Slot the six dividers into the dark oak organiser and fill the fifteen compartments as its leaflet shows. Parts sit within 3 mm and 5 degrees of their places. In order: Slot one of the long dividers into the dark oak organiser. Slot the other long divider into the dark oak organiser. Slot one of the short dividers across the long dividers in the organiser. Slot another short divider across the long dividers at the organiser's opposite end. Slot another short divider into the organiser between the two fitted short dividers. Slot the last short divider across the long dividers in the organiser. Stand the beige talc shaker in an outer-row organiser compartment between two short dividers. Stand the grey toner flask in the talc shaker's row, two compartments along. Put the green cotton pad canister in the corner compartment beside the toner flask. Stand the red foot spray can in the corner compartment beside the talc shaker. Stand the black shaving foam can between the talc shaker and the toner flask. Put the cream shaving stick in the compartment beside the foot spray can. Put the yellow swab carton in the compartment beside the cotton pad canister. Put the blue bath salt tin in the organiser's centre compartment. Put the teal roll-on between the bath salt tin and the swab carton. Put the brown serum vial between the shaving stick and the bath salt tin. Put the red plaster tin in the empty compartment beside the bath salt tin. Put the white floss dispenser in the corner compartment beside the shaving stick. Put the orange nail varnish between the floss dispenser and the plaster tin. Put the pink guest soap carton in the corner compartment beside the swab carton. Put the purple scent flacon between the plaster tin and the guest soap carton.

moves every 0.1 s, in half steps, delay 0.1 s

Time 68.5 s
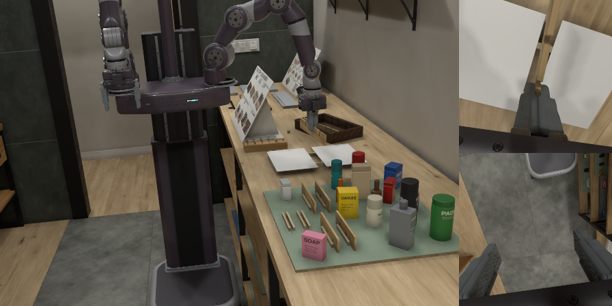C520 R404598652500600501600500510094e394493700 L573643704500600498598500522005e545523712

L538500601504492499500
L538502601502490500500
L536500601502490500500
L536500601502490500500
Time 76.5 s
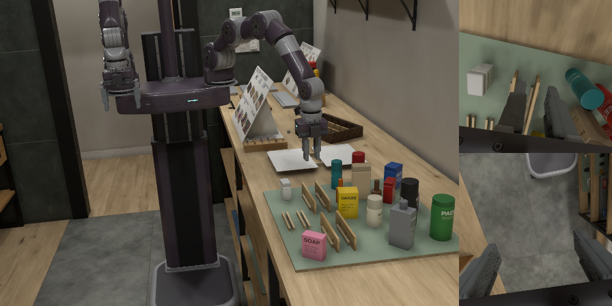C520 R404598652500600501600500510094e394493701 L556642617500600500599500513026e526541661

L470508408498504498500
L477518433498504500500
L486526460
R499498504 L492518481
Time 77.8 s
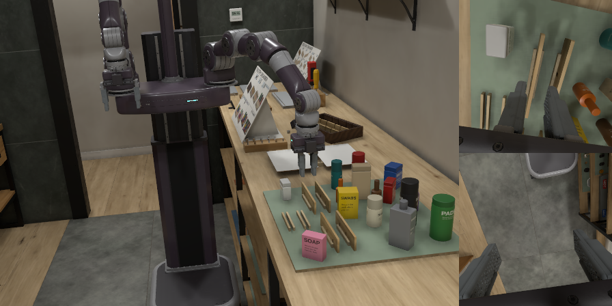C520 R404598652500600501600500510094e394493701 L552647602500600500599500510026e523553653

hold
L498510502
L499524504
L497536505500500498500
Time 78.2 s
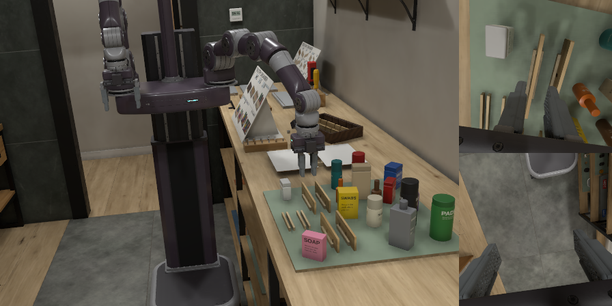C520 R403598652500600501600500510094e394493701 L552649602500600500599500510026e523555653

L497542505
L497544505
L499542504
L498534502
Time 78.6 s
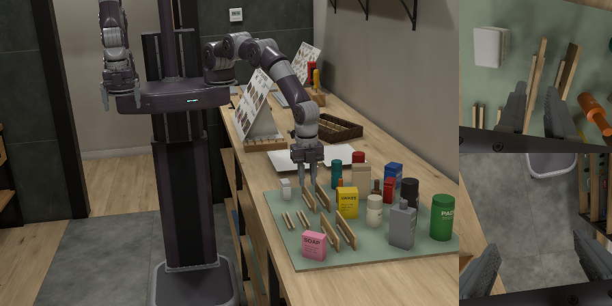C520 R404598652500600501600500510094e394493701 L551658602501600500599499510026e523562652

L498528502
L498520500
L498514502
L498506502
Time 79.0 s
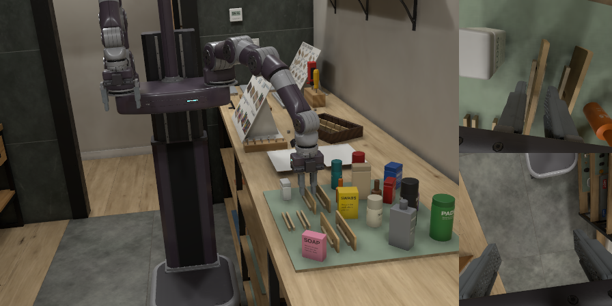C520 R404598652500600501600500510094e394493701 L551664602501600500599499510026e523567652

hold
hold
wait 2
L498498500500500500474
hold
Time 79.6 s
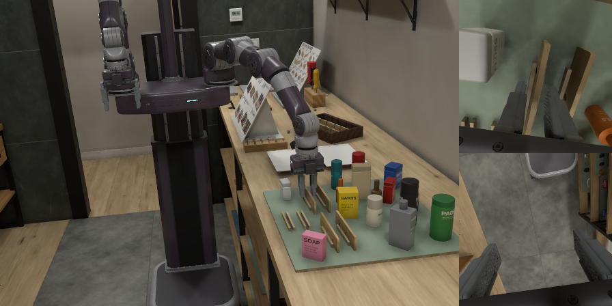C520 R404598652500600501600500510094e394493701 L552665602501600500599499510014e523567652

L498498502
hold
hold
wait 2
L499468504
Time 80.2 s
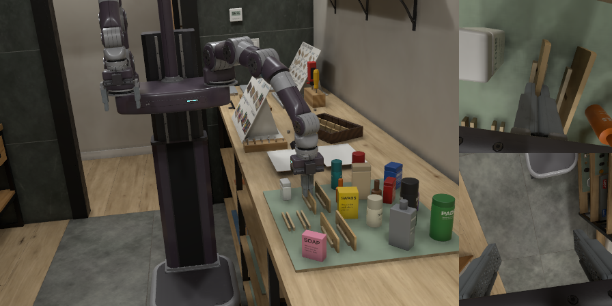C520 R403598652500600501600500510094e394493701 L551665602501600500599499510005e523567652

L500436510
L506414529500494500500
L509412555500488500500
L515418577500484500500
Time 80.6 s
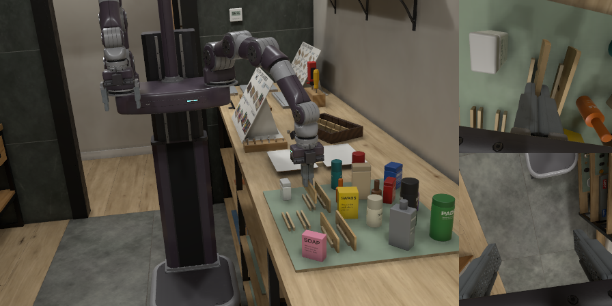C520 R404598652500600501600500510094e394493701 L553652606501600499599499513005e524550656

L517428590502480500500
L519440598502476502500
L519446600502474502500
Re500502500 L520450602502474502500e513426557
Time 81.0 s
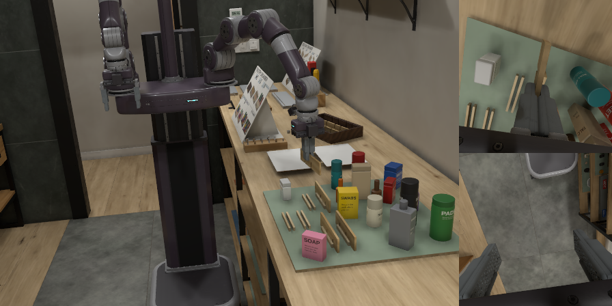C520 R404598652500600501600500510094e394493701 L556639625502600499596499528005e526531668

L518452604502474500500
L518464604502472500500
L518478606502470502500
L521494608502468502500
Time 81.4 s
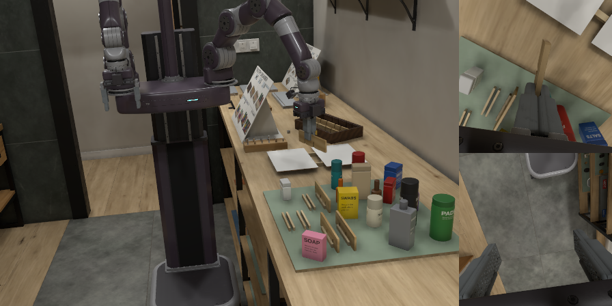C520 R404598652500600501600500510094e394493701 L561631647502600499589499547005e529519680

L519504610502466500500
L520508614502464500500
L520510614502464500500
L521510612502464500500
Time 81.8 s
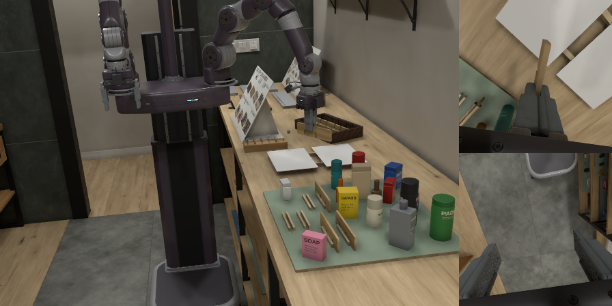C520 R404598652500600501600500510094e394493701 L566632670501600499574500567005e533516692

L521508612502464500500
L522508614502462500500
L520510614502462500500
L521510612502462500500
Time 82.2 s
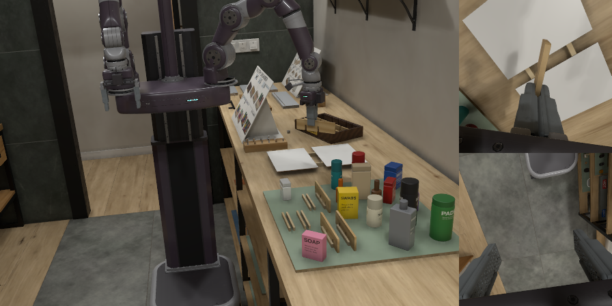C520 R404598652500600501600500510094e394493701 L570634694501600500554500584005e539517706

L521510612502464500500
L521510612502464500500
L520510612502464500500
L522510614502462500500
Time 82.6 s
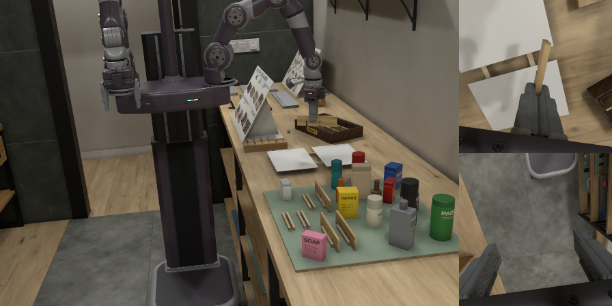C520 R404598652500600501600500510094e394493701 L575637717500600499530500595005e543519720

L522510614502464500500
L521510612502466500500
L521510612504466499500
L521510612504466499500
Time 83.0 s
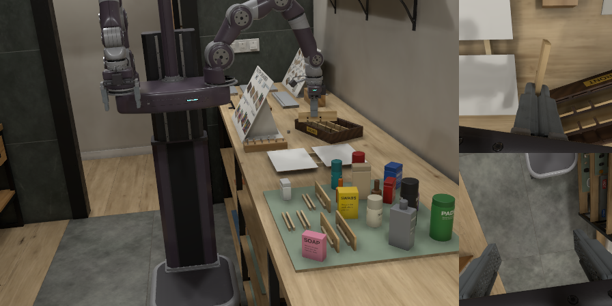C520 R404598652500600501600500510094e394493701 L580640741500600499504501600005e545524735

L521510612502466498500
L523508612502468498500
L523510612502470500500
L521510612502470500500
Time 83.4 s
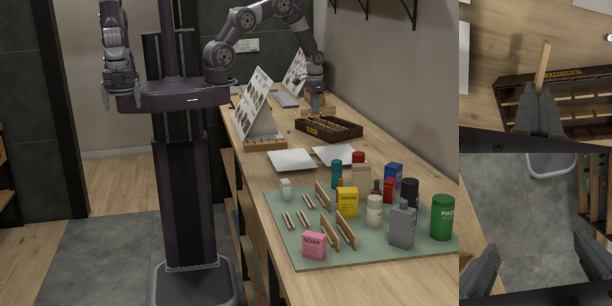C520 R404598652500600501600500510094e394493701 L585642764500600500481500598005e547531749

L521512610502472500500
L520520604502474500500
L520528592502478498500
L513534567502486498500
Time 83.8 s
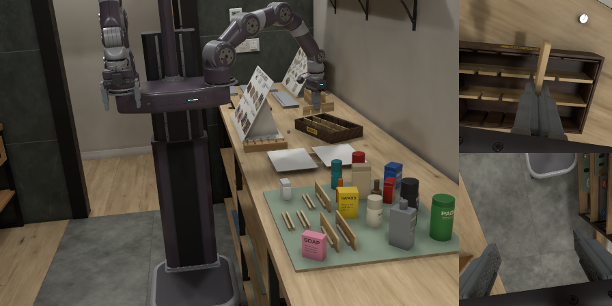C520 R404598652500600501600500510094e394493701 L590646787499600499462500592005e548543761

L507534537502492500500
L503520516
L501504504502498498500
hold
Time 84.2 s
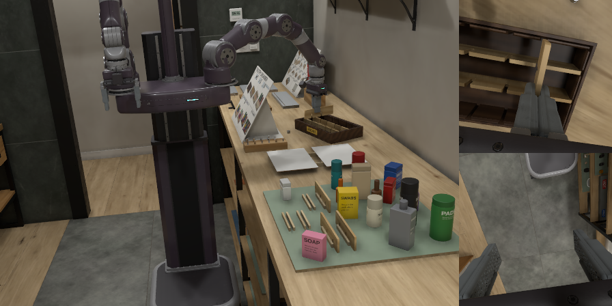C520 R404598652500600501600500510094e394493701 L591652795500600500457500590005e548549764

hold
L498498498
hold
L500504498
